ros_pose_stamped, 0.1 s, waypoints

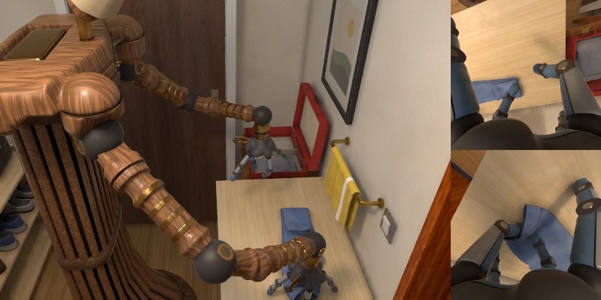R 703 -278 78, 0 8 -100, 1 100 8, 7, tips 0 -7 176, 121 0 175, 1 19 177, -121 0 175. L 600 231 248, 0 -1 -100, -49 87 -1, 50, tips 0 35 179, 146 0 158, 0 -35 179, -146 0 158. Base. Camera 381 -1128 1341, 4 81 -58, 100 -5 -1
right_pose: {position: {x: 0.7025, y: -0.2783, z: 0.0780}, orientation: {x: 0.007, y: 0.999, z: 0.038, w: 0.001}}
right_gripper: {position: 0.0066}
right_thumb: {thumb_x: 0.0000, thumb_y: -0.0071, thumb_z: 0.1759}
right_index: {index_x: 0.1206, index_y: 0.0000, index_z: 0.1748}
right_middle: {middle_x: 0.0006, middle_y: 0.0191, middle_z: 0.1767}
right_ring: {ring_x: -0.1212, ring_y: 0.0000, ring_z: 0.1753}
left_pose: {position: {x: 0.5999, y: 0.2310, z: 0.2478}, orientation: {x: -0.252, y: 0.968, z: -0.005, w: 0.001}}
left_gripper: {position: 0.0501}
left_thumb: {thumb_x: 0.0000, thumb_y: 0.0347, thumb_z: 0.1789}
left_index: {index_x: 0.1457, index_y: 0.0000, index_z: 0.1577}
left_middle: {middle_x: 0.0001, middle_y: -0.0350, middle_z: 0.1787}
left_ring: {ring_x: -0.1455, ring_y: 0.0000, ring_z: 0.1577}
base: {forward: 0.0000, left: 0.0000, turn_left: 0.000}

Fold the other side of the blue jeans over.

right_pose: {position: {x: 0.7022, y: -0.2784, z: 0.0762}, orientation: {x: 0.008, y: 0.999, z: 0.034, w: 0.002}}
right_gripper: {position: 0.0000}
right_thumb: {thumb_x: 0.0000, thumb_y: 0.0104, thumb_z: 0.1645}
right_index: {index_x: 0.1157, index_y: 0.0000, index_z: 0.1772}
right_middle: {middle_x: 0.0004, middle_y: -0.0081, middle_z: 0.1588}
right_ring: {ring_x: -0.1205, ring_y: 0.0000, ring_z: 0.1756}
left_pose: {position: {x: 0.5999, y: 0.2319, z: 0.2476}, orientation: {x: -0.251, y: 0.968, z: -0.005, w: 0.001}}
left_gripper: {position: 0.0507}
left_thumb: {thumb_x: 0.0000, thumb_y: 0.0352, thumb_z: 0.1790}
left_index: {index_x: 0.1460, index_y: 0.0000, index_z: 0.1575}
left_middle: {middle_x: 0.0003, middle_y: -0.0356, middle_z: 0.1792}
left_ring: {ring_x: -0.1458, ring_y: 0.0000, ring_z: 0.1574}
base: {forward: 0.0000, left: -0.0001, turn_left: 0.000}
